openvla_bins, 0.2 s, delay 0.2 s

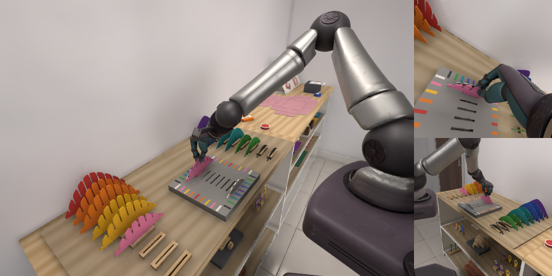R -26 75 756, 0 87 50, -68 -37 63, 0, tips 16 41 124, 25 52 126, 9 54 125, -10 43 56, -22 42 51. Base. Camera 524, -5 -88 -48

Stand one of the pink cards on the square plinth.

128 132 130 128 128 128 0 128 128 128 128 128 128 128 128 128 128 128 128 128 128 128 128 128 128
